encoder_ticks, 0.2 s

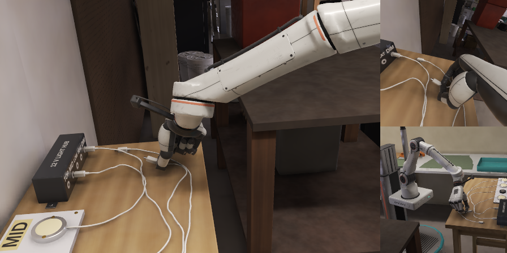R joints 7 22 97 -63 49 105, 733 -185 10, 37 4 -93, 10 -99 -1, 0, tips 24 53 155, 27 71 157, 9 64 88, -15 61 79, -31 59 72. Torso joints 392. Camera 429 604 503, 24 -87 -42, -97 -24 -6
2126,2302,3156,1332,2611,3239,0,24,53,155,27,71,157,9,64,88,-15,61,79,-31,59,72,392

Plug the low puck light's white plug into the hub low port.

2146,2282,3194,1362,2516,3192,0,25,59,152,28,65,153,9,64,89,-15,61,79,-30,59,73,392
